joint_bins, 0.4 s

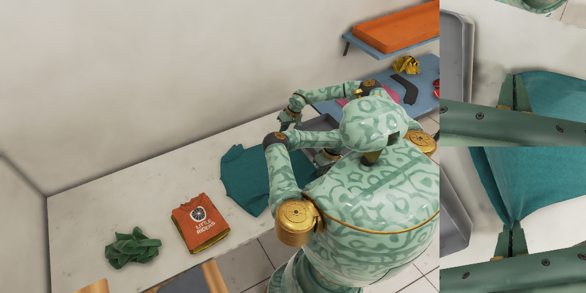R joints 100 31 -116 75 -92 60 -150, 596 -172 861, 13 23 -96, 10 96 25, 3. L joints 94 -23 -109 84 120 -100 132, 296 -141 862, 2 17 -98, 9 98 17, 3. Torso joints 305. Base. Camera -152 554 1914, 59 -29 -75, -50 -86 -6

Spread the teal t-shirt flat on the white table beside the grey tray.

125 127 128 126 128 125 128 0 123 127 125 125 124 130 126 0 128 128 128 128
